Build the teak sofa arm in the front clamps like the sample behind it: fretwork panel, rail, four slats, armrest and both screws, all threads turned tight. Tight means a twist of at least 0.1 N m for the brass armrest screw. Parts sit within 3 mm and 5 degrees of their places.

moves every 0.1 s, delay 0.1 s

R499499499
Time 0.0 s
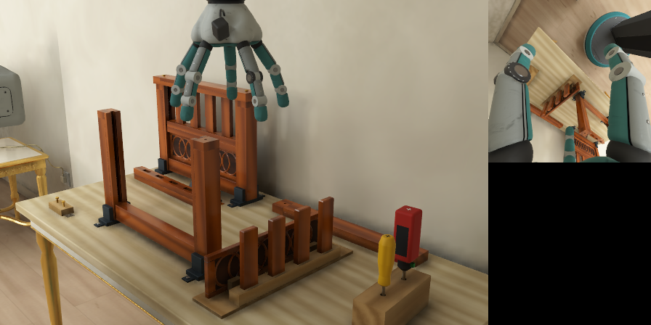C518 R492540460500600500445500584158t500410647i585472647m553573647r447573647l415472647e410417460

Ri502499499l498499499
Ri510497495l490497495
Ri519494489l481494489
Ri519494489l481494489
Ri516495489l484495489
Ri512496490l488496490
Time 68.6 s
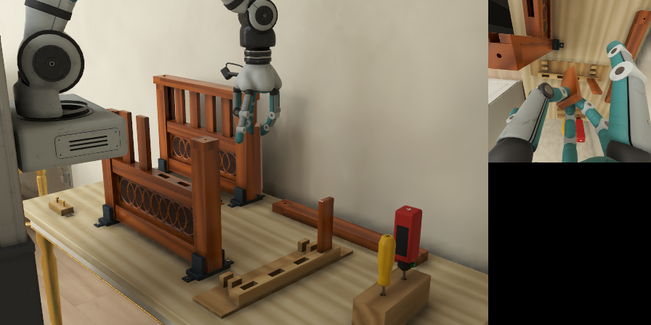C518 R501573557500600500600500496009t500488646i590471645m507511645r493511645l404469642e426445527

R456490517500482501500
R455492518500482501500
R457492518500482501500
R459493517501482501500
R462494516501482501500
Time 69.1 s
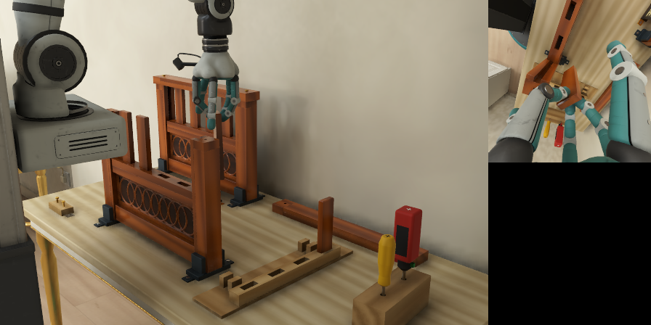C518 R477568567500600499595500530009t500488646i590471645m506511645r493511645l404469642e410442522

R465495515500482500500m490475481r510476482
R468495513500482500500
R470495512501483501500
R469496513501486501500
R468497514500489501500
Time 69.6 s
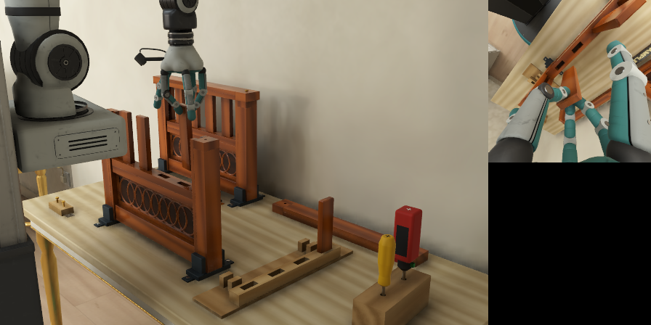C518 R458566575501600500580499560009t500488646i590471645m507511645r493511645l404469642e402442515

R470500512500493501500
R475503510501496501500
R486508506
R496512501
R501508499m491475481r509475482
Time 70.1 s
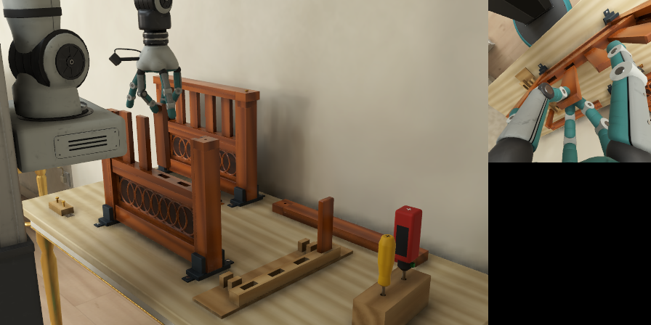C518 R445568581500600500574500567009t500488646i590471645m507511645r493511645l404469642e403442515

hold
hold
hold
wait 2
R501500498
hold
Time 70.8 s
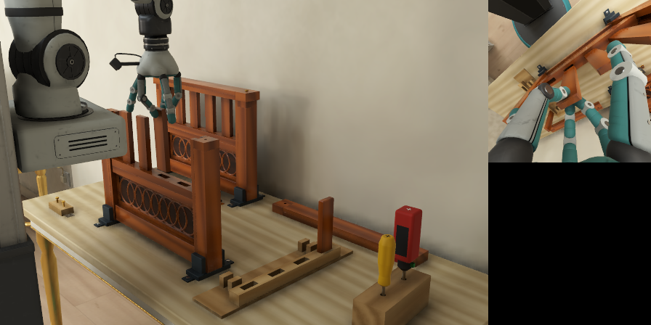C518 R446570581500600500574500567009t500488646i590471645m507511645r493511645l404469642e403442515

hold
Rt500530476m492475482r508475482
hold
R501500499
R501504499499499500500
R501509500498499501500
R501512500
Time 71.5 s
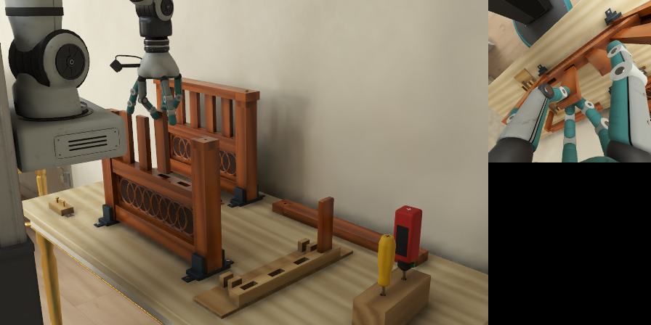C518 R446572581499600499573501568009t500488646i590471645m507511645r493511645l404469642e405442518

R501513499
R500512498
R500510498
hold
R500501499m493475482r507475483
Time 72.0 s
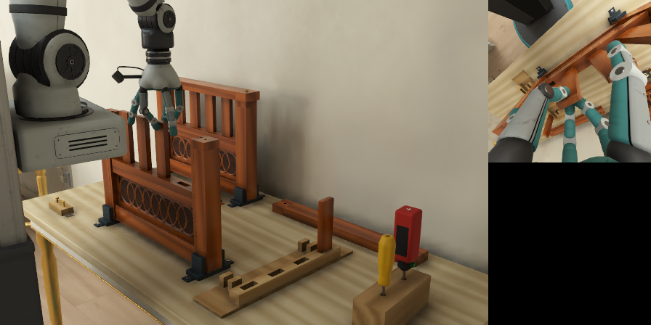C518 R446578581499600498573502568009t500488646i590471645m507511645r493511645l404469642e408442523

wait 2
Rt500524483m491483488r509483488
R500498499t500509495m498493496r502493496
Rt500499500m501500500r499500500
Rm501500500r499500500
Rm501500500r499500500
Rt500500499m501500499r499500499
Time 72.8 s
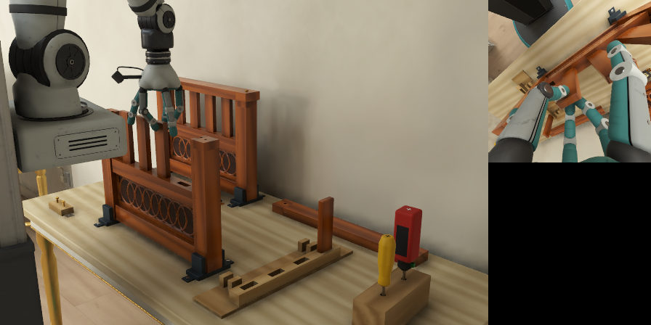C518 R446578581499600498574502568014t500485647i590471645m508513646r492513646l404469642e408442523

Rt500498499m502502499r498502499
Rt500494499i508497496m505505500r495505500l495498496
Rt500493500i513496492m505506501r495506501l491497494
Ri513496492m504504501r497504501l487496490
Rt500498501i512496491r499502501
Ri512496491l492497493
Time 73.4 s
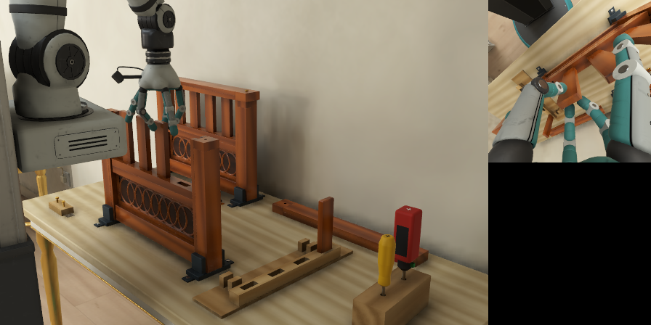C518 R446578581499600498574502568028t500478646i601467638m513518646r487518646l395466636e408442522

Rl495498495
Ri506498495l496499497
Ri502499498l498499498
R500494499
R501484499i502499498
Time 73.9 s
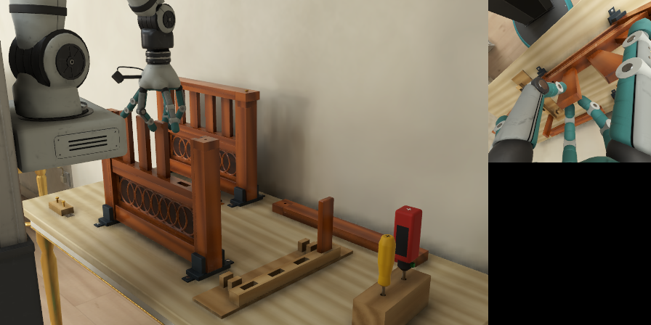C518 R446577581499600498573502568028t500478647i611464631m513518646r487518646l388463629e407442522

R510479497500503500500
R528481492500507500500
R539488489500511500500i501500499
R538496490500515500500
R535501492500517500500
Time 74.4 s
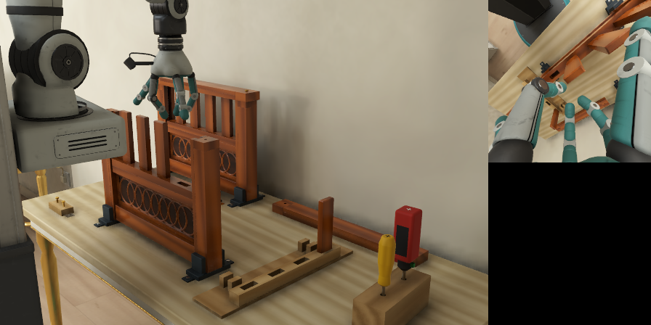C518 R458569578499600499582502558028t500478647i612463630m513518646r487518646l388463629e408442521

R534504492500517499500i502500498
R536505490500518499500
R538506489500519499500
R542508489500519499500i503499497
R545509488500518499500
